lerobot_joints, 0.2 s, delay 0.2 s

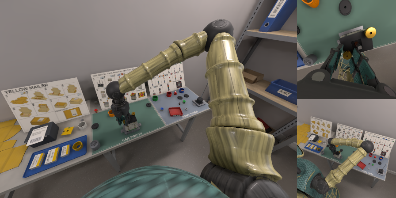R joints 122 31 61 129 -74 -65 -61, 526 -22 131, -1 0 -100, -52 -85 0, 30. Torso joints 541. Base. Camera 129 -31 637, 70 -27 -66, -36 -93 0
{"j1.pos": 121.8, "j2.pos": 30.6, "j3.pos": 60.7, "j4.pos": 128.7, "j5.pos": -74.1, "j6.pos": -64.8, "j7.pos": -61.1, "grip.pos": 27, "t1.pos": 541.4, "forward.pos": 0.0, "left.pos": 0.0, "turn_left.pos": 0.0}

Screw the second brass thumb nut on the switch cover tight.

{"j1.pos": 121.4, "j2.pos": 31.0, "j3.pos": 61.0, "j4.pos": 128.7, "j5.pos": -74.4, "j6.pos": -65.2, "j7.pos": -69.7, "grip.pos": 27, "t1.pos": 541.5, "forward.pos": 0.0, "left.pos": 0.0, "turn_left.pos": 0.0}
